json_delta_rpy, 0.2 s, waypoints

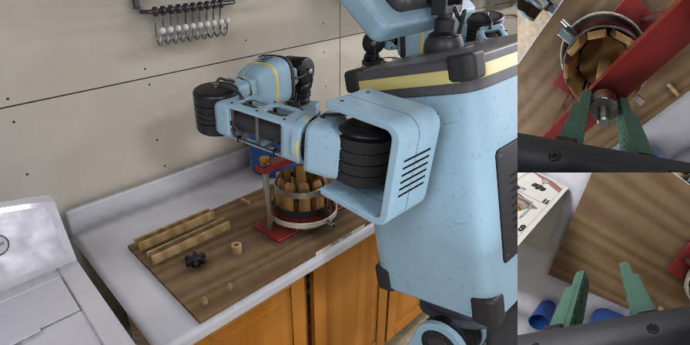R 470 -349 265, 0 1 -100, -66 75 1, 37. L 425 22 249, 1 -2 -100, 86 51 0, 29. Base. Camera -395 777 679, 73 -54 -42, -62 -78 -8

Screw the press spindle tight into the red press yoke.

{"right": {"position": {"x": -0.4, "y": 0.0, "z": 0.3}, "rotation": {"roll": 0.1, "pitch": 0.4, "yaw": -0.3}}, "left": {"position": {"x": -1.0, "y": 0.1, "z": 0.2}, "rotation": {"roll": 0.0, "pitch": 0.2, "yaw": -2.4}, "grip": 0.24}, "base": {"forward": 0.7, "left": 0.3, "turn_left": 0.0}}
